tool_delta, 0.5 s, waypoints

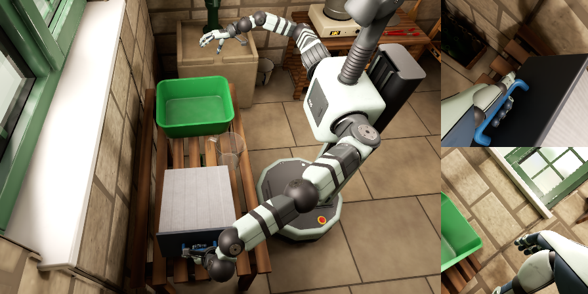R -45 802 1166, -55 82 -17, -78 -57 -24, 81, tips 12 -10 103, 18 89 104, 3 89 105, -11 90 102. L -69 882 268, -24 36 90, 23 -88 41, 0, tips 54 -81 67, 19 -49 74, 4 -47 74, -10 -45 72. Camera 1041, 1 81 58, 100 -1 0

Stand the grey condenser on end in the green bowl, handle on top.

R500500500500500500499t500500500i500499500m500500500r500500500 L525581485489503499500t499500500i500501499m500500501r500500500
